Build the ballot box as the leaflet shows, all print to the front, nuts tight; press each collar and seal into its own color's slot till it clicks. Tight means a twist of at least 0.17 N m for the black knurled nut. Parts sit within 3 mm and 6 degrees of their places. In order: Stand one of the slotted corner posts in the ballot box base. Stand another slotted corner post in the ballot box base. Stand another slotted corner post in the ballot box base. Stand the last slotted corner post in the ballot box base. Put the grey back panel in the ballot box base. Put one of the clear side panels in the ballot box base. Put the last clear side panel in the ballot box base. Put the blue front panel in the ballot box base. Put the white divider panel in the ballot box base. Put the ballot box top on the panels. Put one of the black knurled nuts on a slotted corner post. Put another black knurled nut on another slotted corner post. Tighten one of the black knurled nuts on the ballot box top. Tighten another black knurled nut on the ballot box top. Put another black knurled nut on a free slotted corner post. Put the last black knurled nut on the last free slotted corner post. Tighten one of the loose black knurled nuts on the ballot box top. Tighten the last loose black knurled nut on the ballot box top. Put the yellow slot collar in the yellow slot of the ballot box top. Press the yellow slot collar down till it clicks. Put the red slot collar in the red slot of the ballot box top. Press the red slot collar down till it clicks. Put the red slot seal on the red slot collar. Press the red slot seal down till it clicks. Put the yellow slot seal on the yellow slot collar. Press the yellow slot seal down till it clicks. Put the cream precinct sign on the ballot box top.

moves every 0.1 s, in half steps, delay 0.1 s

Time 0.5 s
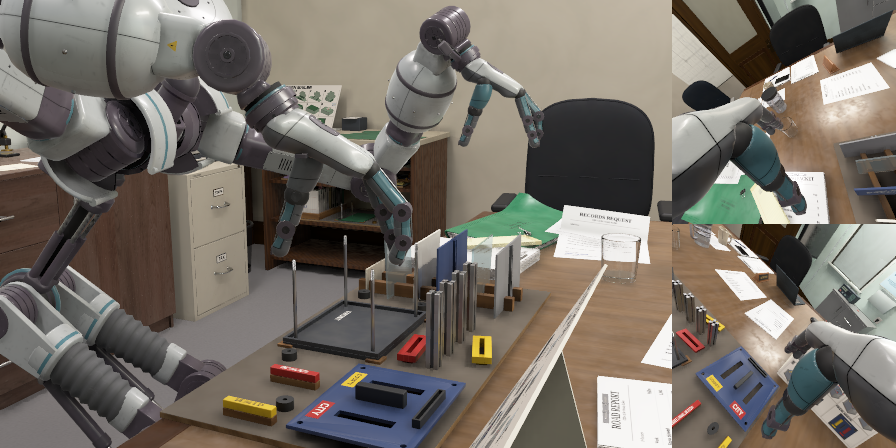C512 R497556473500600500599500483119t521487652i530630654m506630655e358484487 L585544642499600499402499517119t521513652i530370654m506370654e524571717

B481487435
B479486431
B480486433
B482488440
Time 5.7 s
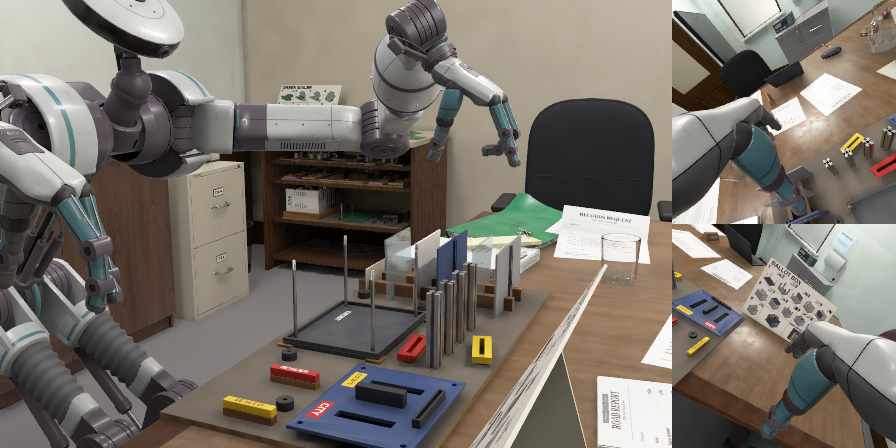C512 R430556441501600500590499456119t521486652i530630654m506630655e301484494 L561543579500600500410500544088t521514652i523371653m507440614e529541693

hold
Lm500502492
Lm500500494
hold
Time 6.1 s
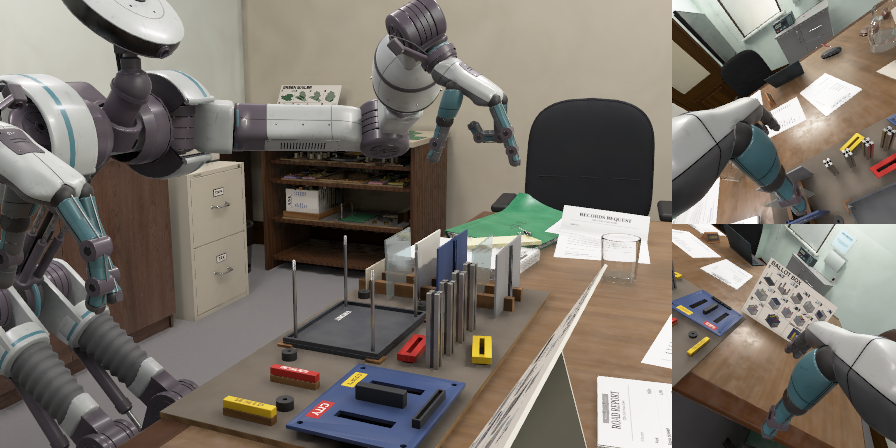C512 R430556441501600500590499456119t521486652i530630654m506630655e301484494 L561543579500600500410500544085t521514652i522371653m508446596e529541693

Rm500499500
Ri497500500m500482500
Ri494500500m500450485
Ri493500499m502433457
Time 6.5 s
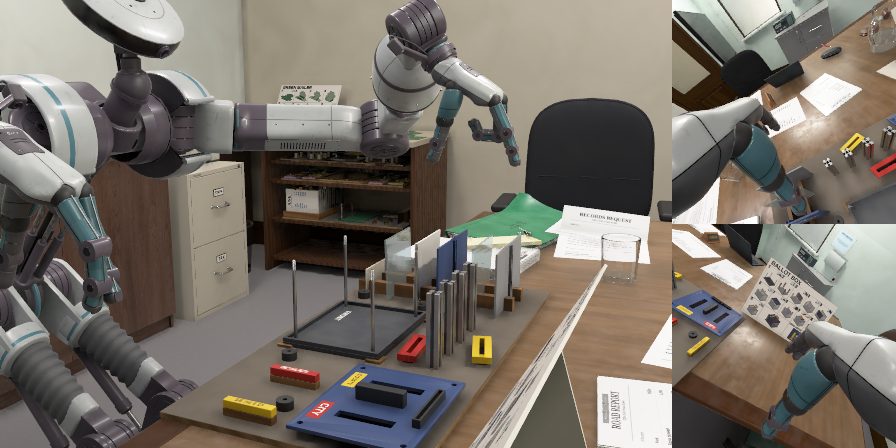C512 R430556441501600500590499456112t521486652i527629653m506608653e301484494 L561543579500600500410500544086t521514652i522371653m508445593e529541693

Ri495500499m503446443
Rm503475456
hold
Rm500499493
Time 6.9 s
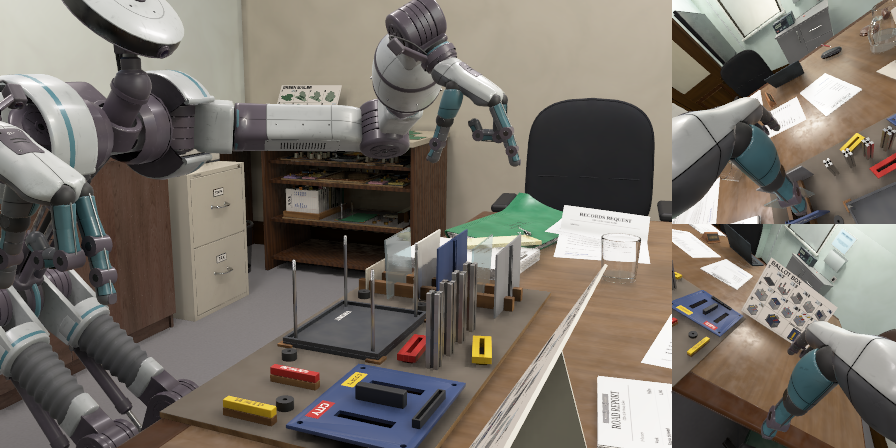C512 R430556441501600500590499456085t521486652i522629653m509555595e301484494 L561543579500600500410500544086t521514652i522371653m508445593e529541693

hold
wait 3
R504502504498498496500t500503501i499490502 L499504498500506500500t500497501i500510502e499496507
R510502511496494491500t500506501i499486502 L501510497500512500500t500494501i500514502
R521506521491490482500t500509501i500485501 L500518496500522500500t500491501i500515501
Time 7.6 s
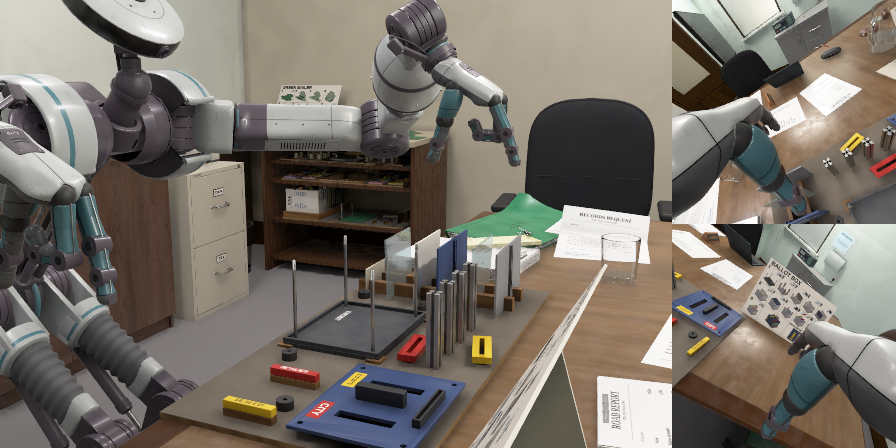C512 R430556442502600499590497457081t522487652i522624654m508555593e300485495 L561544578500600500411500546081t522513652i522376654m508445593e529541694

R530508530489486474500t500510500i500488500 L498526492500530500500t500490500i500512500
R540512536489482470500t500511500i500489500 L497530490500538500500t500489500i500510500
R544512541489480470500t500511500i500489500 L499532489500540500500t500489500i500510500
R550516542489478470500t500511500i500489500 L499532489498540501500t500489500i500511500
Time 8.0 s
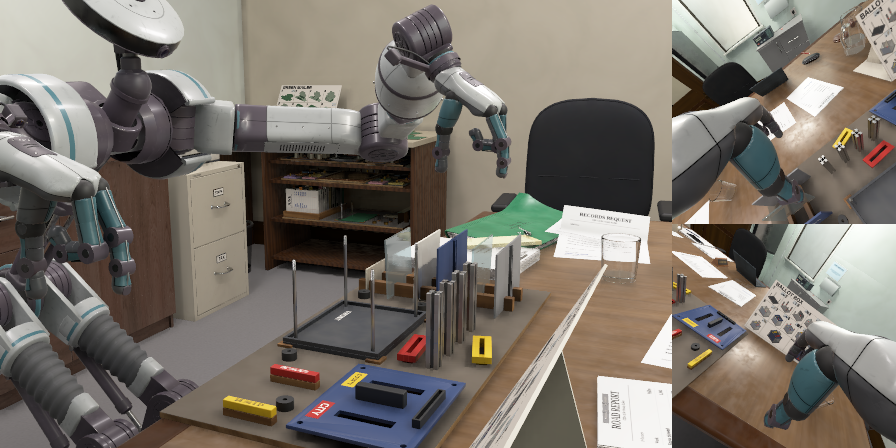C512 R438557448520598493592478468060t522501653i521607654m508555593e295491495 L560549577500600501424499565060t522499653i522393654m508445593e528546697

R556516546492476470500t500511500i500489500 L498534487498540501500t500489500i500511500
R563518551496472473500t499511500i500489500 L499534489498540501500t500489500i500511500
R572520556497468475500t500511500i501489500 L498534487500540500500t499489500i500511500
R581522560499466480500t500511500i501489500 L499532489500540500500t500489500i501511500e497518504
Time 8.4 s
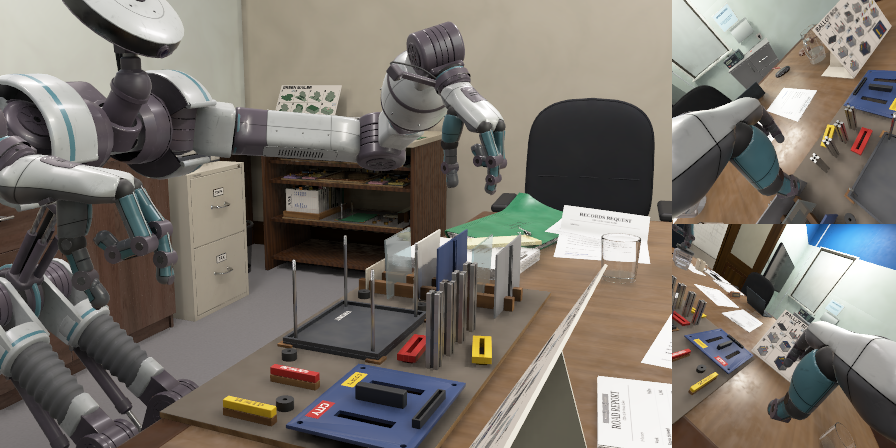C512 R450560458540591493590459486039t521514653i522593654m508554593e296506488 L560556575500600500445500584040t522486653i522406654m508445593e527551698

R586522562500464487500t500510500i500496500 L498532487500540500500t500490500i500504500e498516501
R590520565501464493500t500510500i500496500 L500532491499540503500t500490500i500504500
R591518567500464500500t500510500 L499534489499540503500t500490500i500503500
R591516567501464506500t501501500i501495500 L499532489498540501500t500499500i500505500
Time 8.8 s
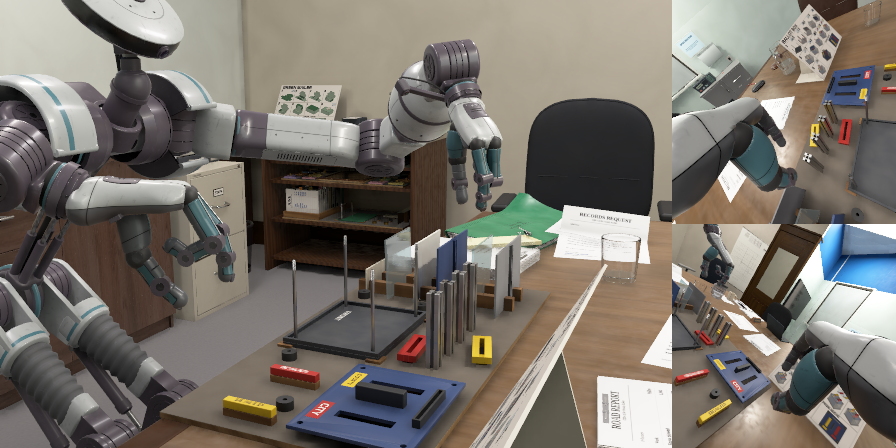C512 R467564471548588504587452508023t521526653i522586655m508554593e309526476 L560562572500600500471500596024t521474653i522413655m508445593e527555697

R593516566498464510500t501511498i502484497m500500497 L498534487500540500500t501489498i502516497m500500497
R592518564495464513500t500501500i500499500m500500501 L498532487500540500500t500499500i500501500m501500500
R589516563495464516500t500502500i499500500m500500501e642588462 L499532489501540502500t500498500i500501500m500500501
R586516562494466519500i499508502 L499534489501540502500i499492502m500500502
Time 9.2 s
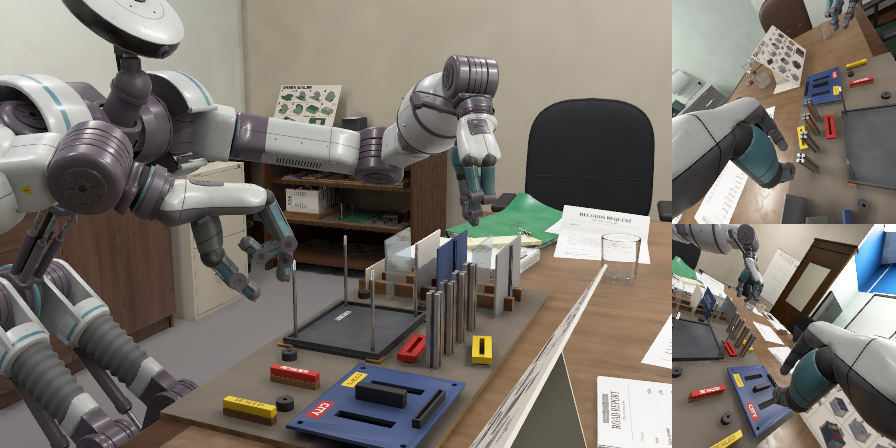C512 R485568485538591513586459531012t522533653i524578654m508554592e335546467 L559568570500600500499500600013t522467653i524422654m509446592e527559692

R586512562490468521500 L497534490500540500500
R584516561488468521500 L497532490500538500500
R584514561487468520500 L497530490500538500500
R584514561486468518500e654518509 L500526491501534502500
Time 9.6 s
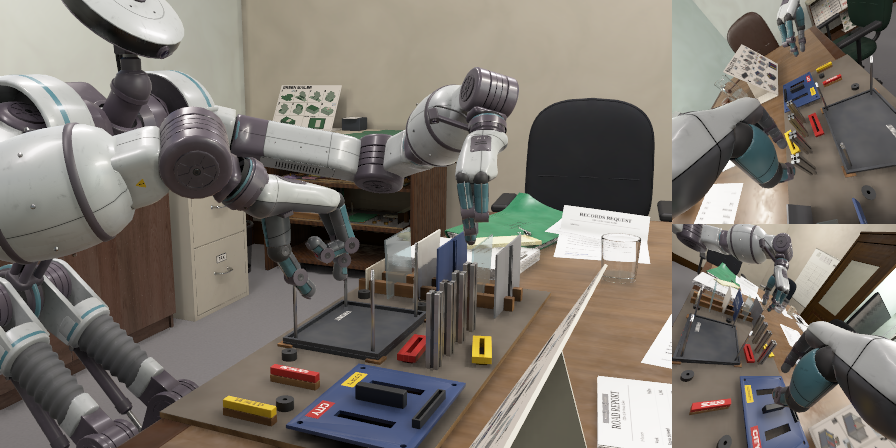C512 R502571497522597514581474553016t522532653i523583655m508554593e367557465 L559575568500600500527500596017t521468653i523417655m508445593e527562686

R585514563486468516500 L498522492501528502500
R585514563483468515500 L499514494500518500500
R585516568485468514500 L498510496500512500500
R587514569486468512500e641492542 L500504500
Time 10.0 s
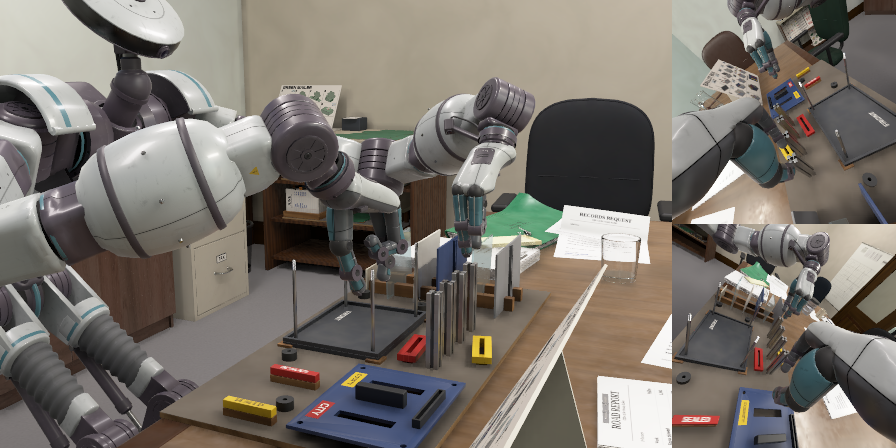C512 R516574508509599509570487570016t522532653i523583655m508554593e390558468 L559579566500600500543500591017t521468653i523416655m508445593e527563682

R586516567487466509500e633488548 L500502500
R576514559489470505500e612488547
R561512548495476503500
R542508531498484501500
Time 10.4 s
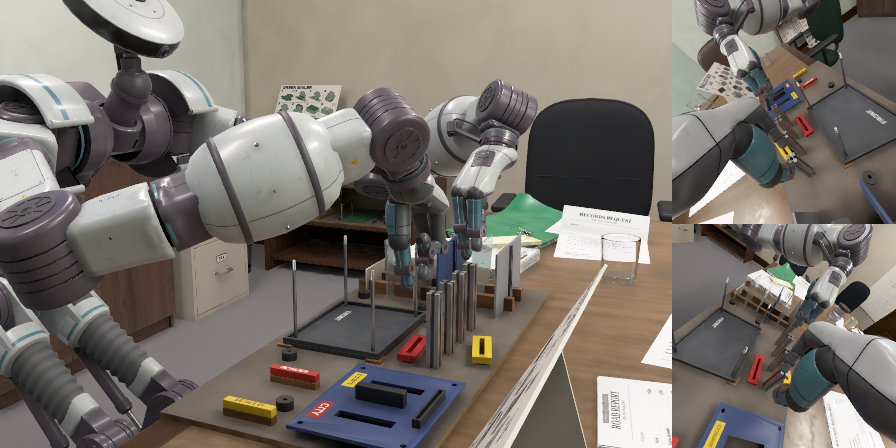C512 R533577521501600502553498585016t522532653i523583655m508554593e417556477 L559580566499600500545500589017t521468653i523416655m508445593e527563681

R525504519497490499500
R512502510499494498500
hold
R500500500500500500500
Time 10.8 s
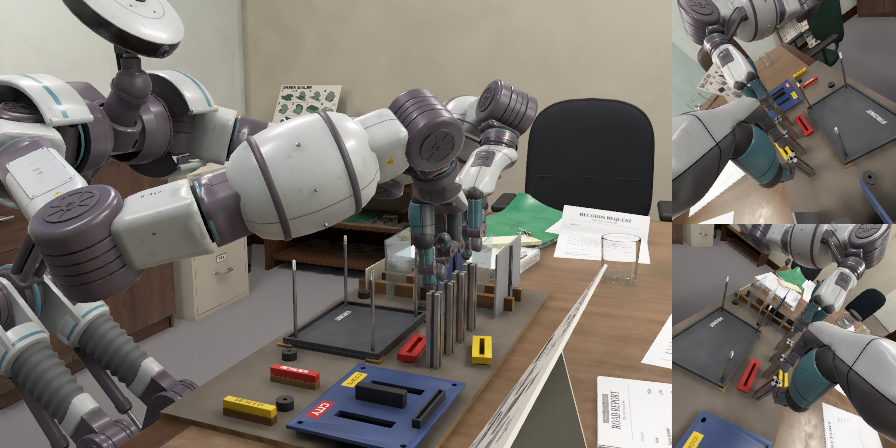C512 R539578526501600500545499589016t522532653i523583655m508554593e426556482 L559580566499600500545500589017t521468653i523416655m508445593e527563681

hold
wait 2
R500506500 L500506500500504500500
R498512501 L499514498500506500500
R498520501500498500500 L499522498
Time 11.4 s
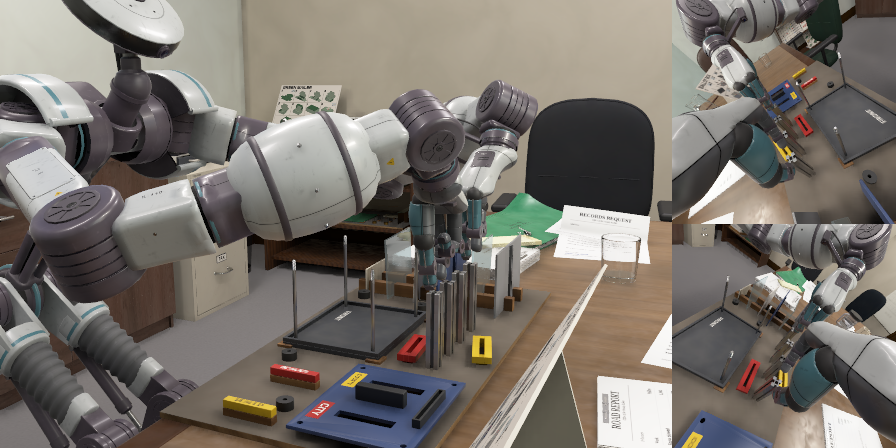C512 R539579526501600500545499589016t522532653i523583655m508554593e426557482 L558581566499600500547500588017t521468653i523416655m508445593e527563680

R500526500 L500526500e499506507
R502528499 L501528502
R500528500 L501528502
R500522500 L499522498
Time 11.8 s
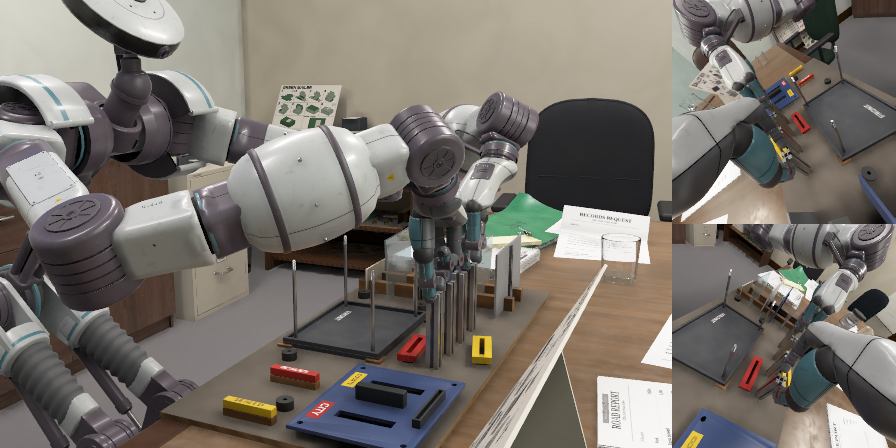C512 R539585526501600500544499590016t522532653i523583655m508554593e425560482 L558586566499600500547500588017t521468653i523416655m508445593e526565681

R500518500 L499514498
R500508500 L500508500
hold
hold
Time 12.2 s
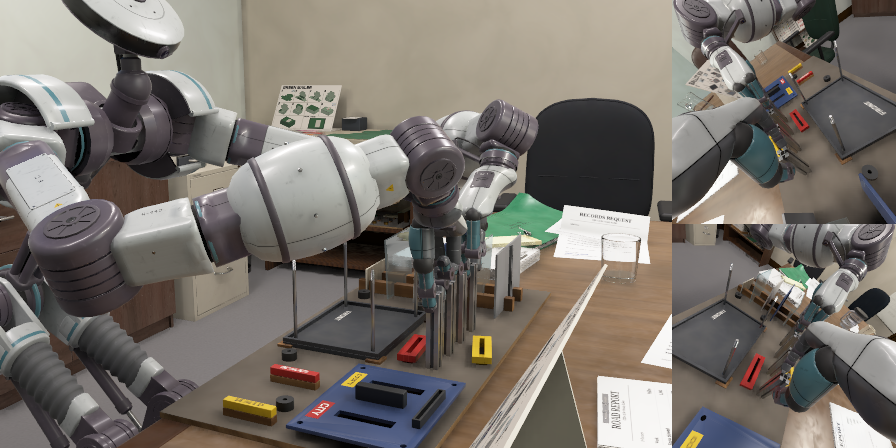C512 R539587526501600500544499590016t522532653i523583655m508554593e425561482 L558589566499600500547500588017t521468653i523416655m508445593e526567682

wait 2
Rt499503501i500496500 Lt500497501i500505500
Rt500505500i501494500 Lt500495500i501506500
Rt500505500i501494500 Lt500495500i501507500
Rt500506500i501494500 Lt500495500i501506500
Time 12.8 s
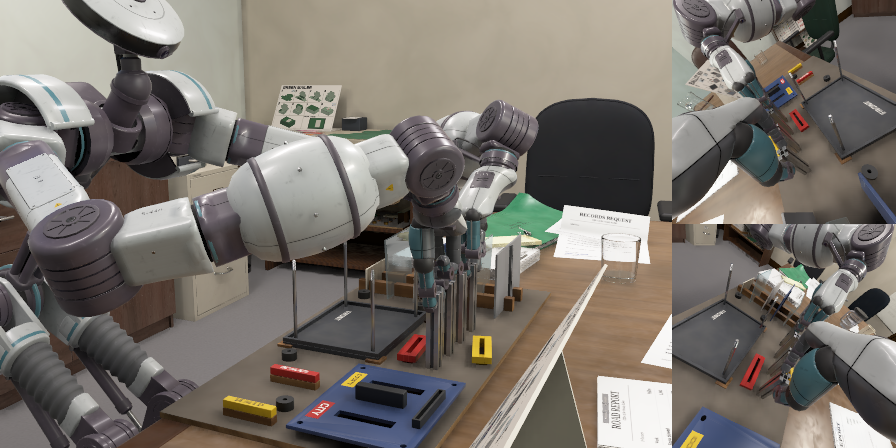C512 R539587526501600500544499590011t521535653i524579655m508554593e425561482 L558589566499600500547500588011t522465653i524421655m508445593e526567682

Ri500494500 Lt500496500i501506500
Rt500504500i500494500 Lt500496500i501506500
Rt500502499i500496499m500500499 Lt500497499i500504499
Rt501508498i501492497m500500496 Lt501492498i501508497m500500497
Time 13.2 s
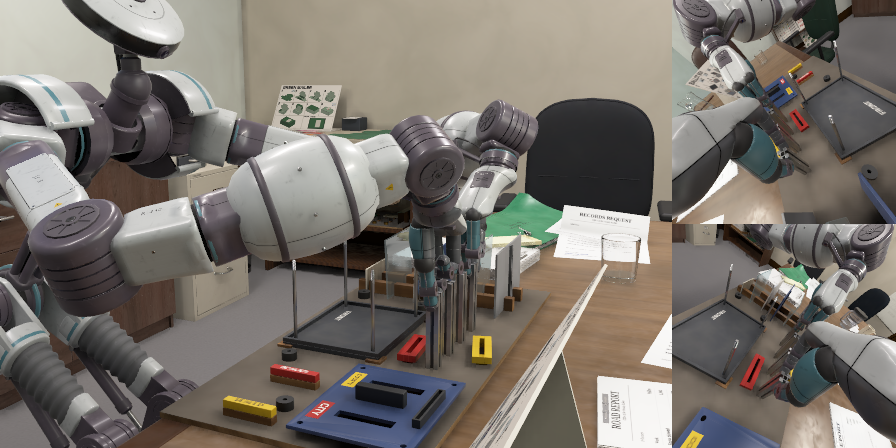C512 R539587526501600500544499590006t521538654i524575656m508554593e425561482 L558588566499600500547500588007t522462654i524425656m508445593e526566682

Rt501513496i502488495 Lt501487496i502512495m500501496
Rm500500496 Li502512495
R500492500t502514496i502487496m500500496 L500492500t502486496i502513496m500500496
R500478500m500500496e501482497 L500478500m500500496
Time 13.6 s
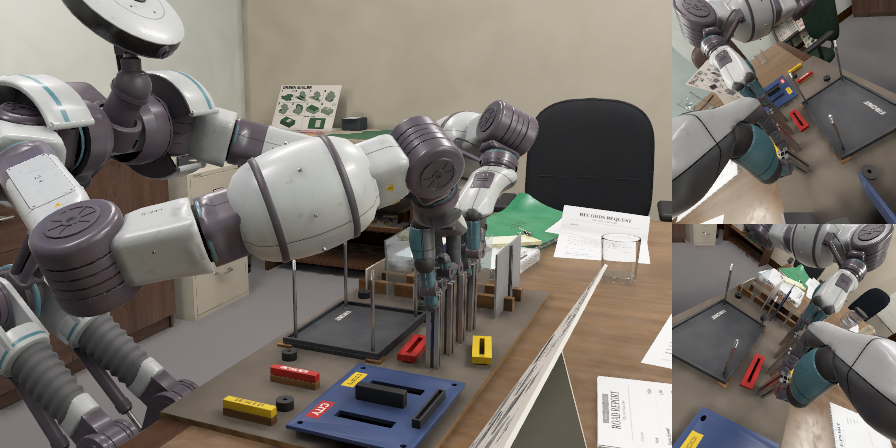C512 R539587526501600500544499590005t521539653i524574655m509555589e425561482 L558589566499600500547500588004t521461653i524426655m508446589e526566682

R498460501m500500496 L500458500m500500496
R496444502500502500500m500500496 L498444501m500500496
R489430505 L489428505499498498500
R477412511500504500500m500500496 L476412514500496500500m500500496
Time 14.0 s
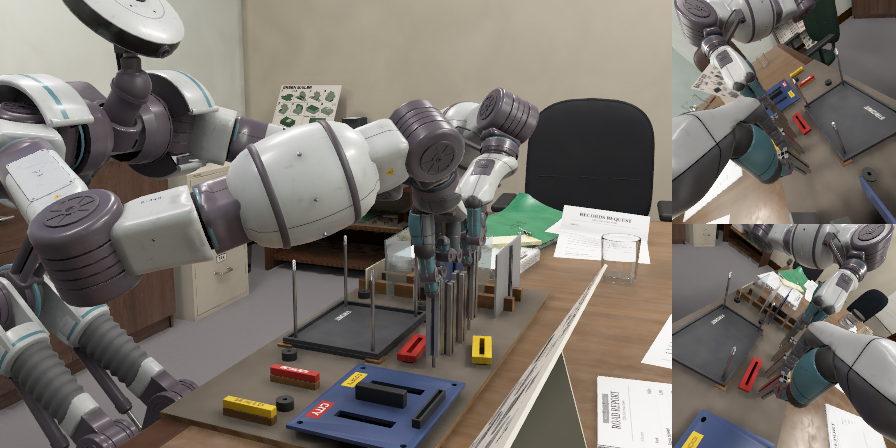C512 R539578526501600500545499589004t521539653i524574655m509555583e425555482 L558580566500600500547500588004t521461653i524426655m508446584e527562681

R460404518e482460482 L461402524500494500500e508460525
R445400525502504499500m500501497e473458477 L450400529498494501500m500500497e507460532
R437404526502504499500e469464477 L441406534498494501500m500499498e504466536
R435410527503504501500e468468480 L439410535499494503500e502468535
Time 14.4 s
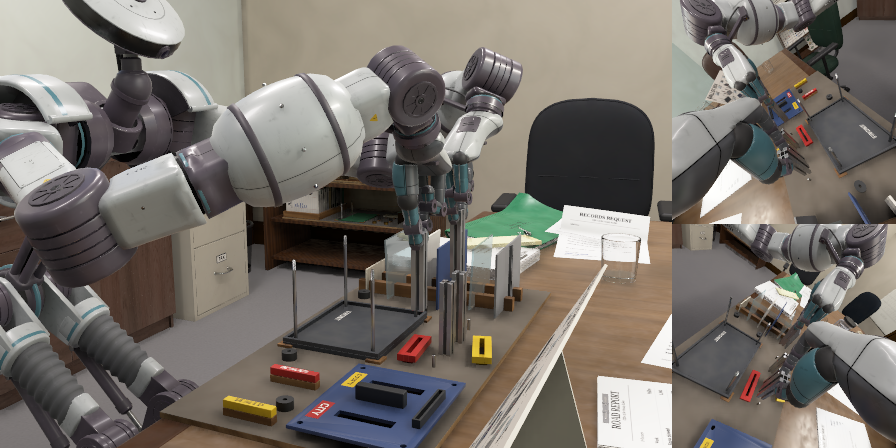C512 R530559530502600501547499588005t521539653i524574655m509555580e420548478 L550561571500600499543501590004t521461653i524426655m509446580e528554687

R437430526503504501500e469476482 L441428534
R441456525503504501500e467488483 L446452531499496503500
R454486520e471498486 L459484525499496503500
R476508510 L478508513
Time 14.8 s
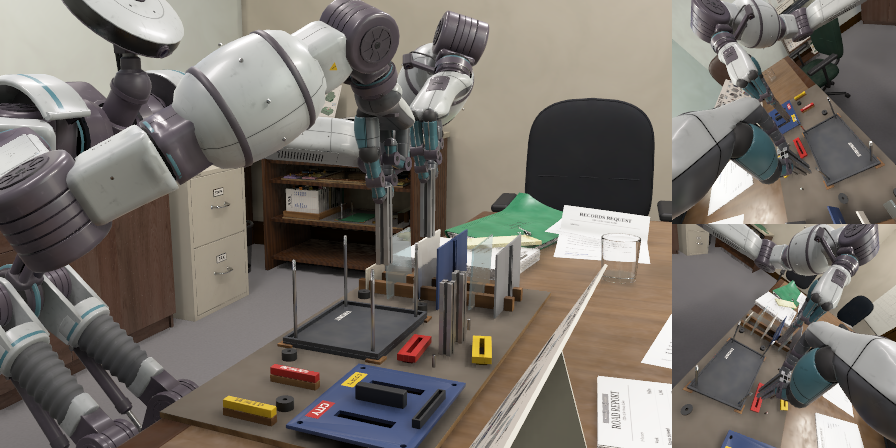C512 R517547535502600501550498587005t521539653i524574655m509556579e414544474 L538548578500600498540502592005t521461653i524426655m509445580e528551694

R495516503 L495518503
R502512499 L502514499
R502504499
hold
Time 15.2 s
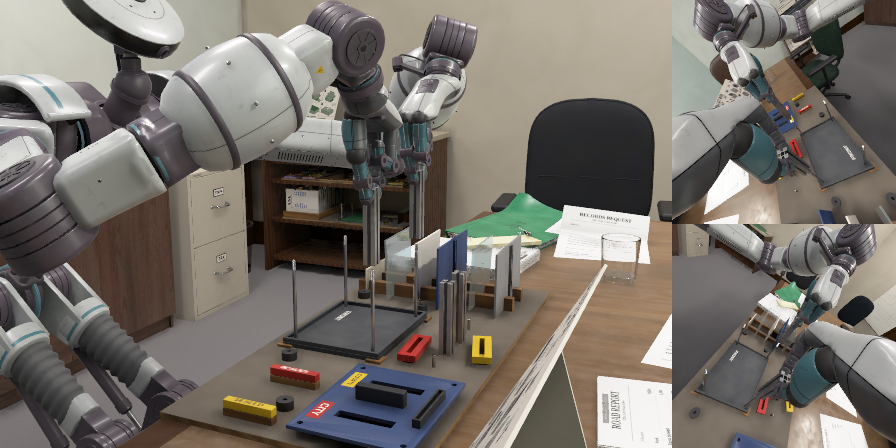C512 R516549536502600502550498587005t521539653i524574655m509556579e413545474 L537550578499600498540502592005t521461653i524426655m509445580e528553695

hold
Lt504487497m500499499
hold
hold
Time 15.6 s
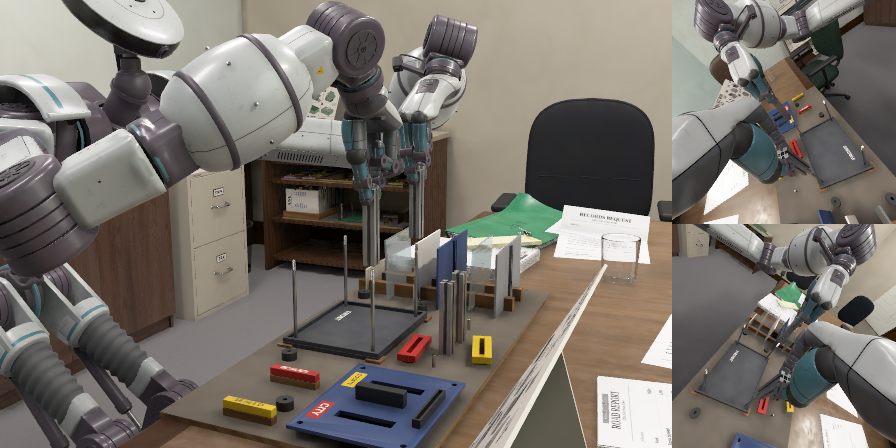C512 R516549536502600502549498587005t521539653i524574655m509556579e413546474 L537550579499600498540502592005t522461653i524426655m509444579e528553695

hold
R501504502500504500500 L499504498502496499500
R504508503498506501500 L501510497504494498500
R503508501498506501500 L501510497
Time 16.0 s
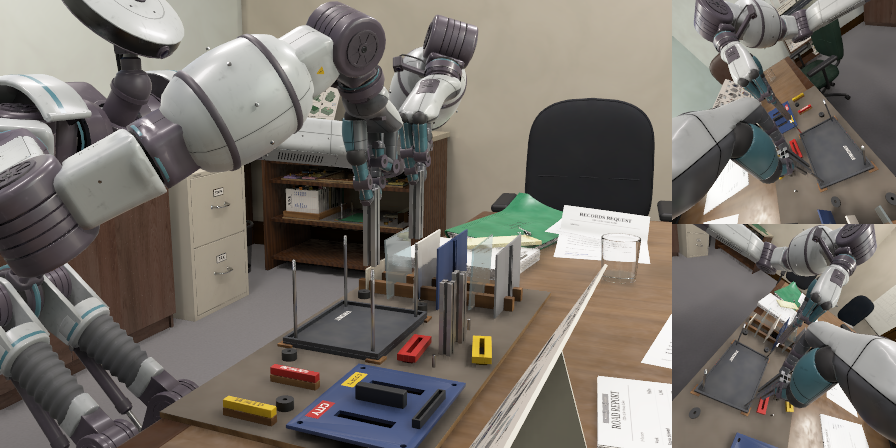C512 R516550536501600502551498586005t521539653i524574655m509556579e413546474 L537551578499600499538501592005t522461653i524426655m509444579e528553695

hold
hold
hold
hold
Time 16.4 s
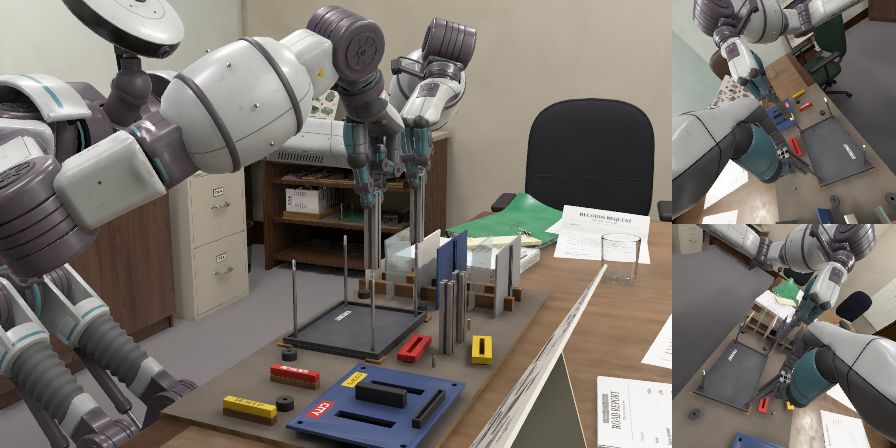C512 R516550536501600501552498585005t521539653i524574655m509556579e412546473 L537552578500600500537500593005t522461653i524426655m509444579e528553695

hold
Rt504513497m500500499
hold
hold
R498500501 L498500501
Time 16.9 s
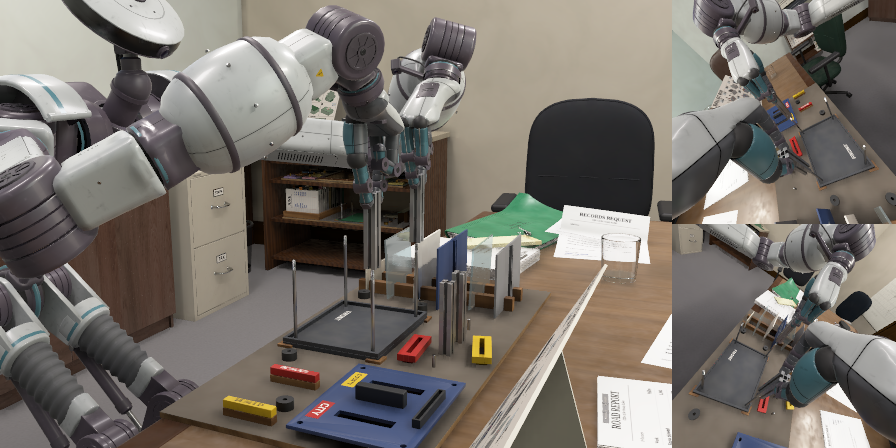C512 R516550536501600501552498585005t522539653i524574655m509556579e412546473 L537552578500600500537500593005t522461653i524426655m509444579e528553695

L497502499502502499500
R500504500 L499504498
R500506500 L499506498
R500508500 L500508500
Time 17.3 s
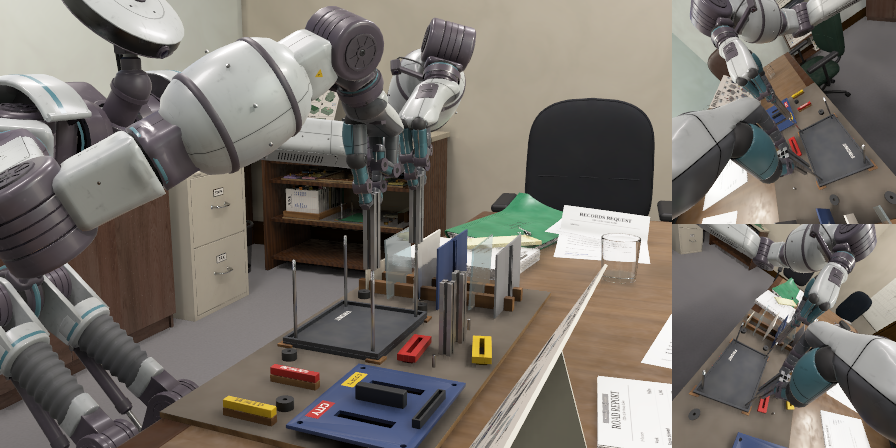C512 R516551536501600501552498585005t522539653i524574655m509556578e412546473 L537552578500600501538499592005t522461653i524426655m509444579e528553694

R500508500 L501508502
R500508500 L501506502
R500506500 L500506500
hold
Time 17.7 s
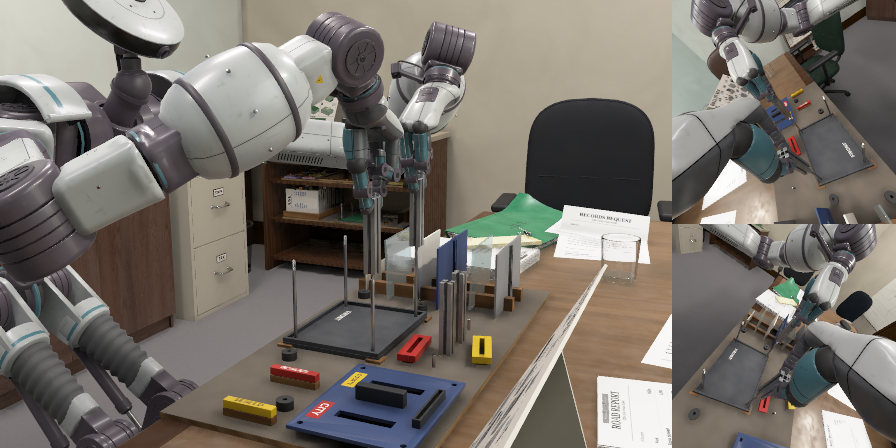C512 R516553536501600501552498585005t522539653i524574655m509556578e412547473 L537554578500600501538499592005t522461653i524426655m509444579e527554695

hold
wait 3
R498504505495498498500 L493504499501502497500
R496508511490496498500 L489510496503502492500
R496512511493496499500t501513496 L489514496
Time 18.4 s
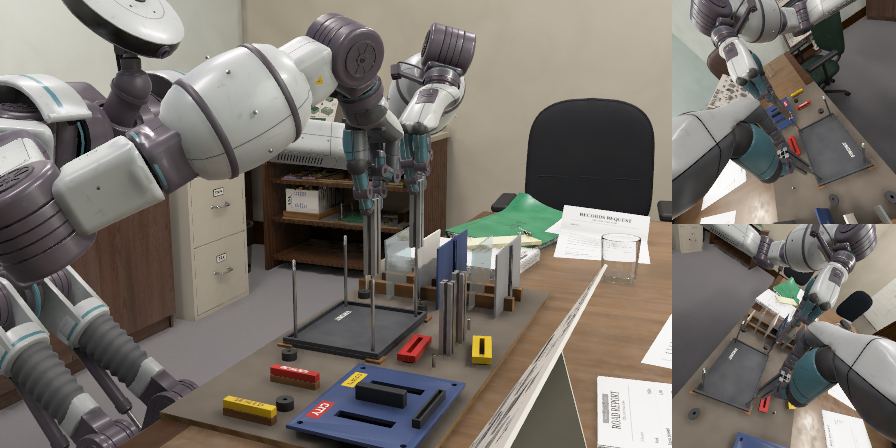C512 R516553537501600500552499585005t522539653i524574655m509556578e412547473 L536554578501600501538499592005t522461653i524426655m509444579e527554695

R498516505 L496514500
R501524497 L503522501499500503500
R502530495503500501500 L505530502
R503540492506500504500 L507540501498500505500
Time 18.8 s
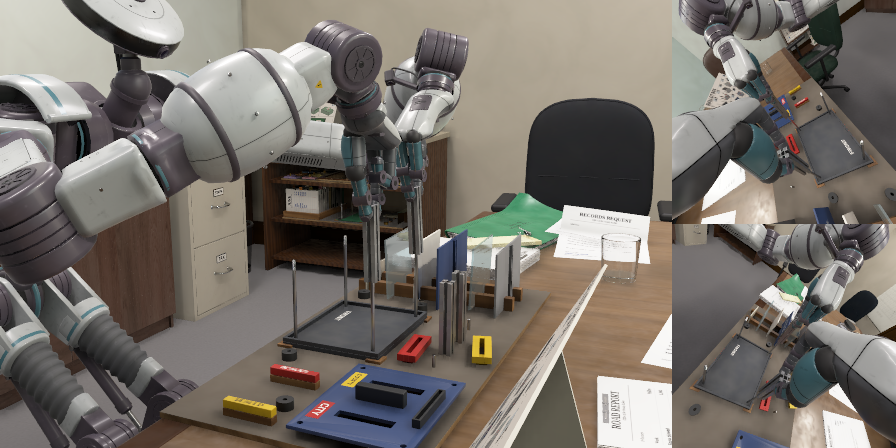C512 R516557538502600497551502586005t521540653i524574655m509556578e411549473 L535559578503600502539498592005t522461653i524426655m509444579e527557696

R503550492508500503500 L508546503497500508500
R502556495e483526497 L505556502
R501560497e483524497 L503560501
R500558500e486524498 L500560500
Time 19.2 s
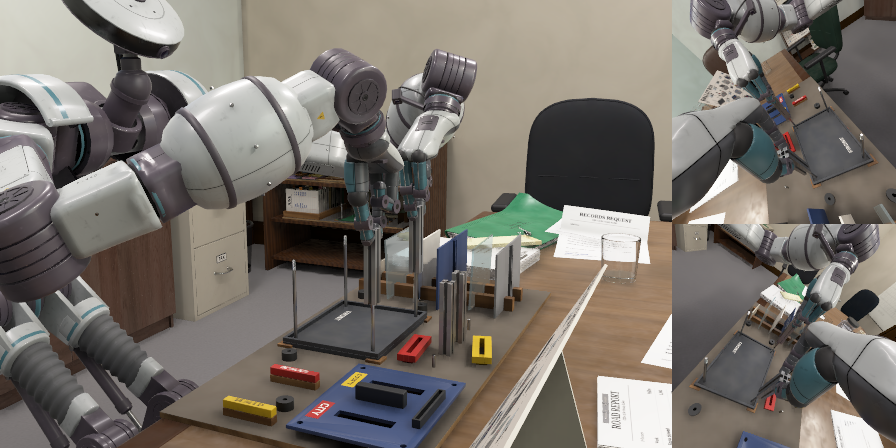C512 R516567536500600501551499586005t521540653i524574655m509556578e409554473 L537569578499600500539500592005t522461653i524426655m509444579e525563698

R498558501e489528501 L500558500
R501552502e488522499 L500552500
R500546500 L500546500e493516512
R500538500 L500538500
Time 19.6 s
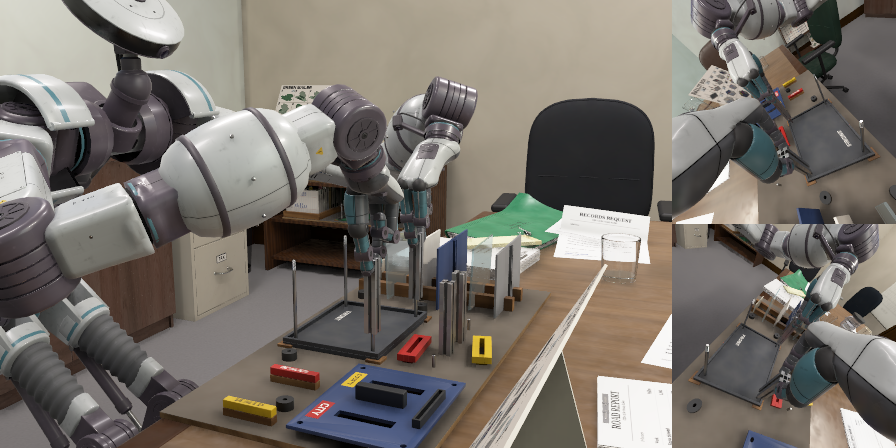C512 R516579536500600501551499586005t521540653i524574655m509556578e407559473 L537580578499600500539500592005t522461653i524426655m509444579e523568700

R498528501 L500528500
R498520501 L498520501
R500512500 L498512501501500497500
R500508500 L500506500
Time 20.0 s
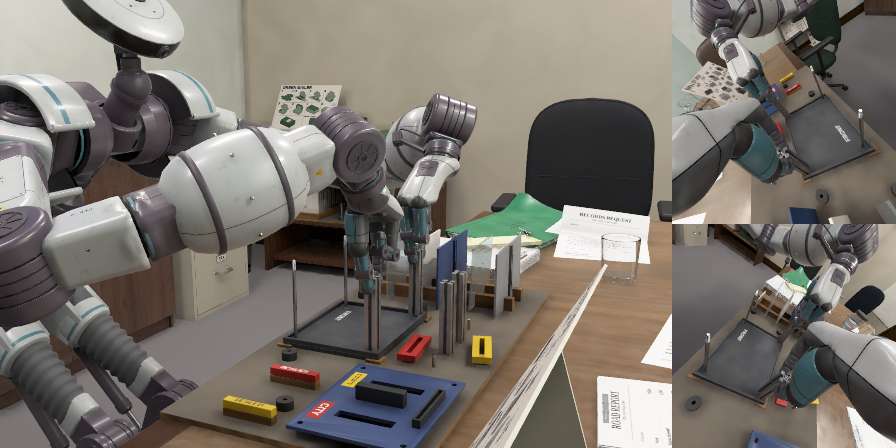C512 R516584536501600501551499586005t521540653i524574655m509556578e405561473 L537586578499600500539500592005t522461653i524426655m509444579e523570701

L500504500
hold
hold
R500502500
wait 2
Rt502510498i501490497 L500502500t502490497i501510497
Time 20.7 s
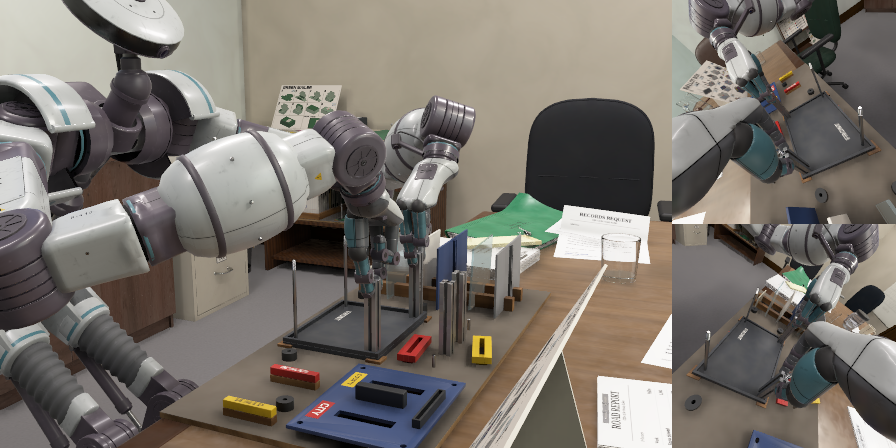C512 R516585537501600501551499586006t521539653i524574655m509556578e405561473 L536587578500600501539499592006t522461653i524426655m509444579e523570701

Rt501503499i501497499 Lt500497499i500503499
Rt500499500i500501500 Lt500501500i500499500
hold
Rt500499500i500501500 Li500499500
Lt501501500
Rt500497500i499503500 Lt501503500i500497500
Rt501493500i499508500m500498503 Lt500507500i499492499m500502503
Rt501493500i499508499m500500505 Li499492500m500501504
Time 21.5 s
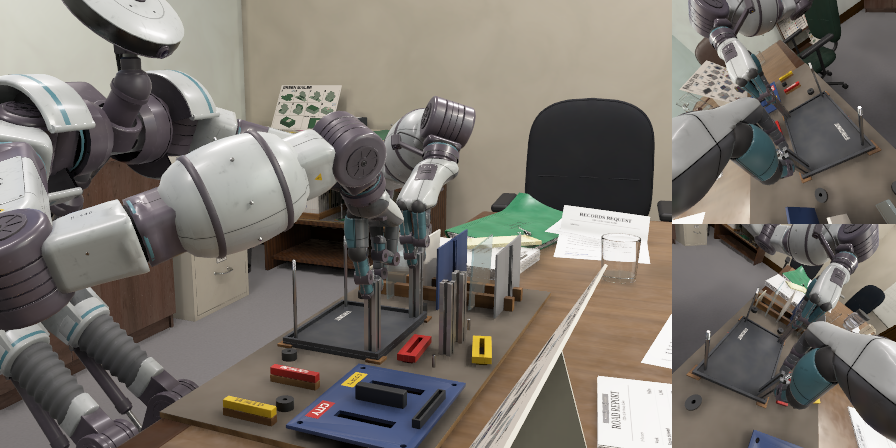C512 R516585536501600501551499586012t521535653i523579655m509555579e405562473 L537587578500600501539499592012t522465653i524421655m509444579e523570701

Rt500496500m500499510 Lt499503500m500502509
Rt500501500i500502500 Li499498500m500501509
Rt500501500m500501505 Lm500500508
Rt500501500m500500503 Lm500499505
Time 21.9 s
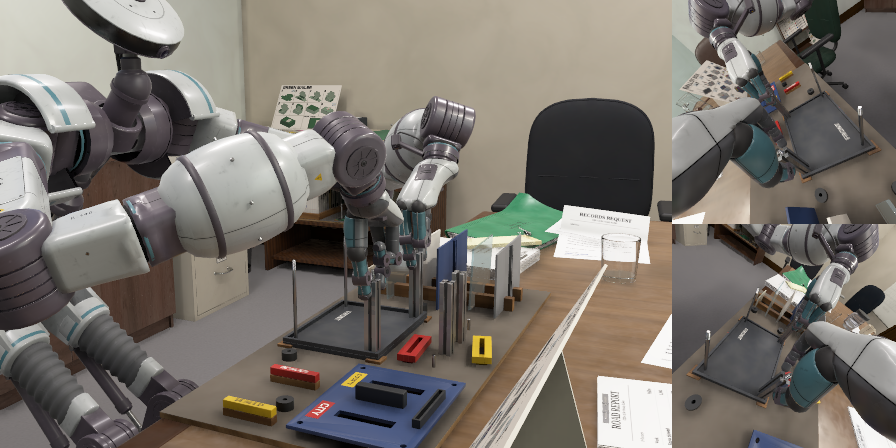C512 R516585536501600501551499586017t521532653i523585655m509554588e405562473 L537587578500600501539499592017t522468653i523416655m509446588e523570701

Rm500500503 Li500501500m500500503
Rm500499504 Lm500500502
hold
hold
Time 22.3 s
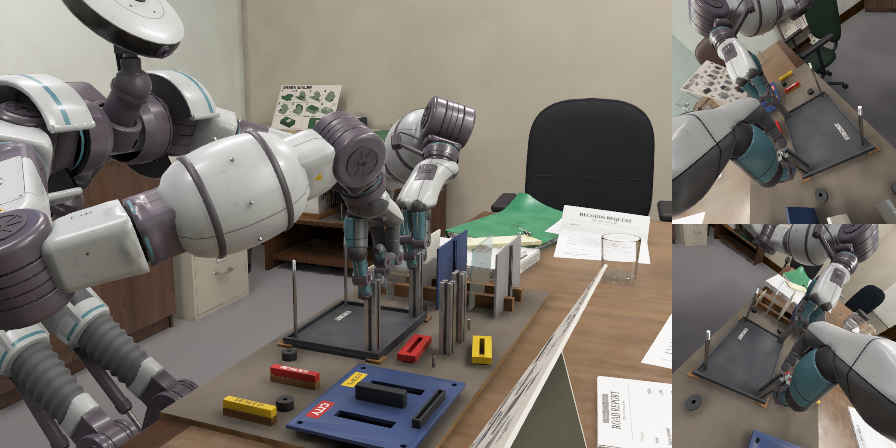C512 R516585536501600501551499586017t521532653i523584655m509554592e405562473 L537587578500600501539499592017t522468653i523416655m509446592e523570701

R500488500 L500486500
R500474500 L500472500
R500456500 L501456497
R504448496498498501500 L504448494
